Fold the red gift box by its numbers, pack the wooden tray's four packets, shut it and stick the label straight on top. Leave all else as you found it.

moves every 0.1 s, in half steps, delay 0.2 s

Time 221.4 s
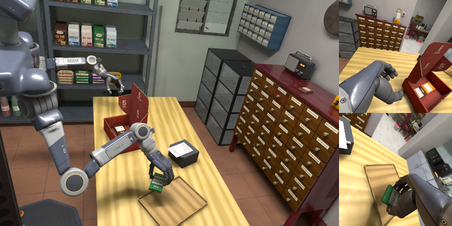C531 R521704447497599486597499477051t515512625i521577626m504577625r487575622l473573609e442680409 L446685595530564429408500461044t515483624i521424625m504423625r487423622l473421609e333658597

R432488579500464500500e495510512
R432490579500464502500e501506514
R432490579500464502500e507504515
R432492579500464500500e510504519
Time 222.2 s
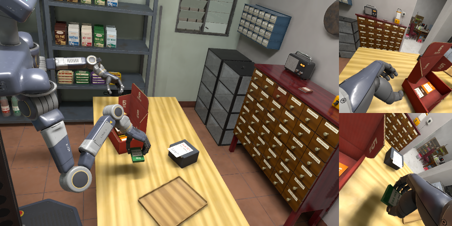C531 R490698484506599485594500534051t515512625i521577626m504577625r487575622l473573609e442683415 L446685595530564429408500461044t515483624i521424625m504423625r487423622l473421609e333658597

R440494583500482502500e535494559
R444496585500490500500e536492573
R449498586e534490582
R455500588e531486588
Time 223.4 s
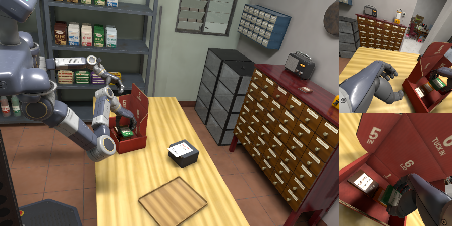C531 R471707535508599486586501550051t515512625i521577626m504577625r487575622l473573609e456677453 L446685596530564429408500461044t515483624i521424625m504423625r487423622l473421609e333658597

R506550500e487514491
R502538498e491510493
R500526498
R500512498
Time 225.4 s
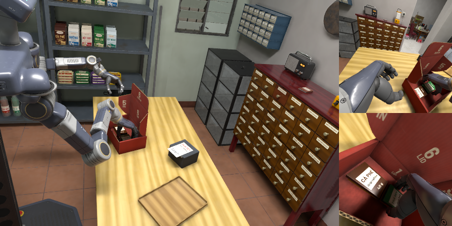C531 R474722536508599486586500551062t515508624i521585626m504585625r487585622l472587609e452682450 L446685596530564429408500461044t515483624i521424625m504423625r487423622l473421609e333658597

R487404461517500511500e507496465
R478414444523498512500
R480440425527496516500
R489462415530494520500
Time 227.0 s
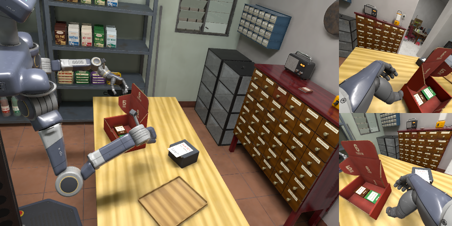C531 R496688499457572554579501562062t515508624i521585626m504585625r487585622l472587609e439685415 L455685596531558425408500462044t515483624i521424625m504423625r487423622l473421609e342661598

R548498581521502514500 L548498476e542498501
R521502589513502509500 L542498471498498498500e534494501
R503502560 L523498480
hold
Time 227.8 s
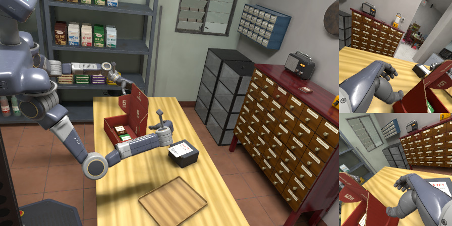C531 R512685520446550568578500562062t515508624i521585626m504585625r487585622l472587609e455678428 L470685591533550420408500462044t515483624i521424625m504423625r487423622l473421609e355662597

R488500501t500505500i500496500m500495500r500495500l500495500 L495500490
R470498500 L488498473
R456498501500498500500t500505500m500495500r500495500 L481496459500502500500
R454496504500494500500t500504500i500496500m500496500r500495500l500496500e485512491 L480496455500506500500
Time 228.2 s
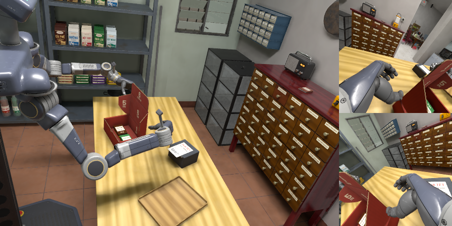C531 R512685520446550568578500562060t515509624i521584626m504584625r487585622l473586609e454678428 L470685591534550420408500461044t515483624i521424625m504423625r487423622l473421609e354662597

R457496509500490500500t500501500i500499500m500499500l500497500e494506494 L488498455500508500500
R459496517500488500500t500508499i500495499m500498499r500498500e500502502 L497496456500512500500
R462496523500488500500t501516498i500491499m500495499 L502496454500514500500
R464494527502488500500t502520497i500489499m500494499 L506494453500512500500
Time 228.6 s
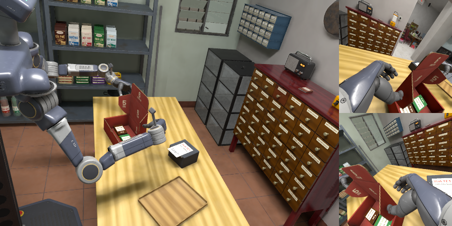C531 R502685521443550565576500565049t515515624i521579626m504578625r487578622l473580609e451681426 L467685581531550419406500465044t515483624i521424625m504423625r487423622l473421609e350664596

R474494522502492500500t500496501i500501501m500500501 L505494463500508500500
R485496511500496500500t500488502i500505501 L503496482e510492503
Rt500484502i500507500 Lt502500500
Rt501490501i500502500m500501500 L498498498t503500501
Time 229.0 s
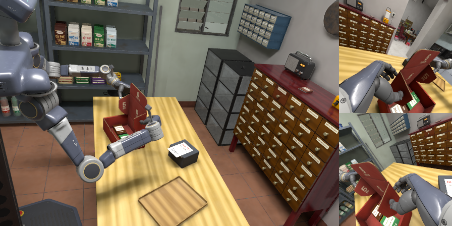C531 R495684526438550561570500571029t515529623i521572625m504574625r487577622l473579609e451682428 L468684572524550417404500473045t514483624i521424625m504423625r487423622l473421609e353664596

Rt501494500
hold
Rt501499500
Rt501501500 Lt503500500
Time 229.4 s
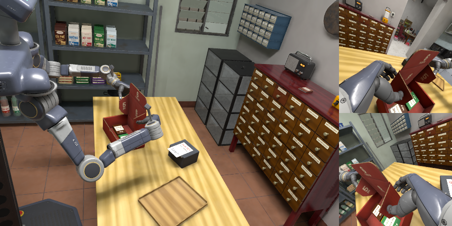C531 R495684527438550560570500572050t514513625i521577626m504577625r487577622l473579609e451681428 L468684572523550417404500473045t514484625i521424625m504423625r487423622l473421609e353663597

R498496496t501502500
Rt501503499
Rt502504499
hold
Rt501504500
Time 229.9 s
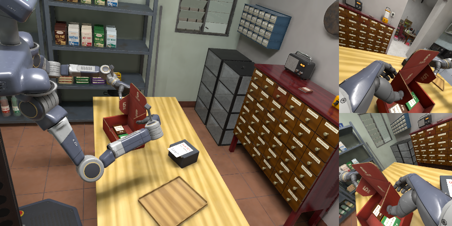C531 R495684526438550560570500572049t515513625i521577626m504577625r487577622l473579609e451681428 L468684572523550417404500473045t515483625i521424625m504423625r487423622l473421609e353663597

hold
R500500500t500505500i500494500m500496500r500496500l500497500 L500498498t501495499i500504500m500504500r500504500l500504500
R500500502500502500500t500512500m500490500r500489500l500489500 L502498498500498500500t500490500i500510500m500511500r500510500l500510500
R500498506i500493500m500495500r500493500l500490500 L506496498t500491499i500504500m500502500r500505500l500505500
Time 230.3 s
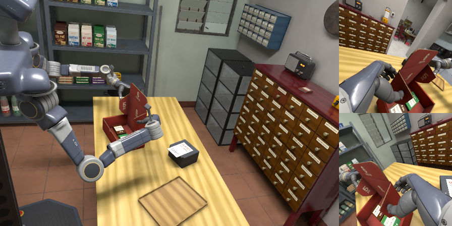C531 R495684526438550560570500572047t515515624i521577626m504577625r487577622l473579609e451681428 L468684572523550417404500473045t515483625i521424625m504423625r487423622l473421609e353663597

R501496508500504500500t500504500i500499499m500495500r500495500l500496500 L508496497500496500500t501481496i500508498m500503499r500504500l500504500
R503496508t500504500m500501500r500498500l500498500 L508496499t501489498i500503499m500498500
R501498508500504500500t501505499i500495499m500498499r500495500l500496500 L508498497500496500500t501495499i500504499m500502500r500504500l500504500
R502498506t502518495i500488498m500495498r500498500l500499500 L508496497500496500500i500504499
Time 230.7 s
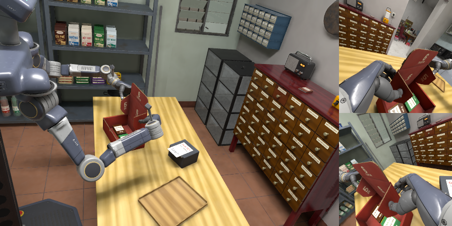C531 R495684527439550561571500570032t514524624i521571626m504570626r487569622l472570609e451681429 L469684572525550417404500471032t515476624i521429625m504428625r487430622l473428609e354663597

R500496506500504500500t504528490i500482496m500492497 L506496496500496500500r500503500l500503500
R498496504502504498500t503523493i500487497r500498500l500498500 L504496496502496498500i500504500m500501500
R484500495509502487500t502512497i500489497m500496500r500496500l500495500 L487500489507498487500
R467504483514500477500t501506499i499491498m500497500r500495500l500494500 L470504480514500477500t502496500
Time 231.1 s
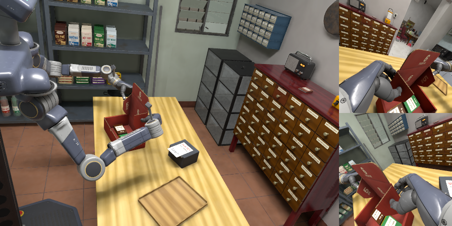C531 R496683529440550563572500569021t514530623i521566625m504566624r487566622l472568609e451681429 L471683572526550418405500469027t514473623i521431624m504430625r487433622l473431609e355662597

R458506477516500471500t500502500i500493499m500498501r500495500l500495500 L460506475518500471500m500501500r500501500l500501500
R458508477518500471500t500499501i500495500 L460510473518500471500t502495500e452554456
R460514479518498471500t500497501i500497500m500501501 L462514475516500471500i500503500m500502500r500502500l500502500e458554449
R462518481518498471500t500496501i500498499 L464518477516502471500i500504499
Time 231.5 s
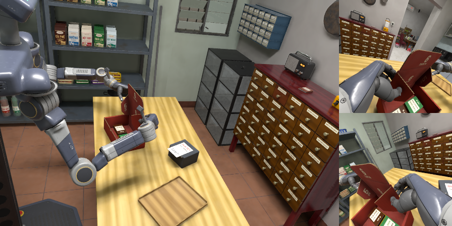C531 R492684527449552568573484567011t515537622i521563625m504562624r487561622l472563609e442688428 L467684569535553423406516469025t514473624i521433625m504431625r487434622l473432609e347670592

R463524483516498471500t500496501i500499499m500502500 L466522477518502471500t502495499i500505499m500502500r500503500l500502500
R463526483516498471500t500496501 L468526476518502473500t502494499i500505499m500502500r500502499l500502500
R465528483518500471500t500497501i499500500 L470528478518500473500t502493498i500505499
R469532484518500473500t501497501m500501501 L470530480516500473500t502491498i500505499m500502499r500502499
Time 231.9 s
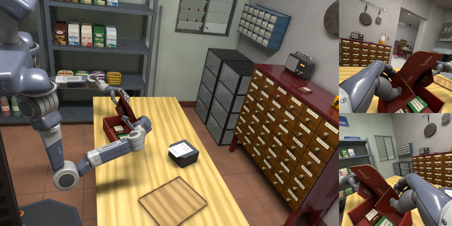C531 R485687522460553575566460563016t515532623i521563625m504563625r487559622l472561609e426695429 L460688565547553429413541472023t514472624i521434625m504433625r487436622l473434609e338682579

R471534486516498473500 L472534480516502473500t503492499i500503500r500501500l500501500e494536420
R473534488514498473500i501500500 L477534482516502475500t503496499i500501500m500501500r500501500e501528432
R481522493509500483500i501501500 L485522489509502485500t503498499
Rt501499500 L495508492504502496500t503499499i500499500m500500501r500501500
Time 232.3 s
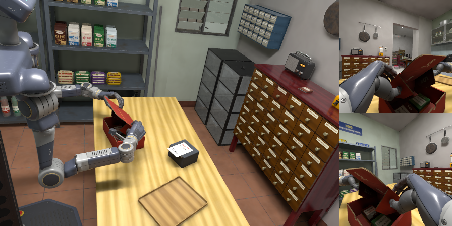C531 R479693519472550582556439557020t514529624i520563625m504564625r487560622l472561609e411699434 L454694562559550436424561479020t514470624i521436625m504434624r487435621l473436609e335692560

L500502494500502500500t502499500m500499500r500501500
R494502500500498500500 Lt502499500
hold
Lt501499500
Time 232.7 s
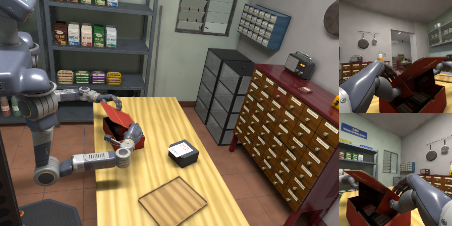C531 R478696518476549584551433554021t513529624i521564625m504564625r487561622l472561609e407699436 L453696561562549439429568482022t514471624i521435625m504434625r487435622l473437609e335694554

L498500496t501498500
R498502496t502499501i500501501m500501500r500499500l500501500
R512502473t502489502i500510503m500510502r500508502l499510501 Lt502499500i500499500r500499500l499498500
R528500446t502475502i500528502m500527502r499525503l496527500 Lt502502500i500497500m500498500r500497500l499494500
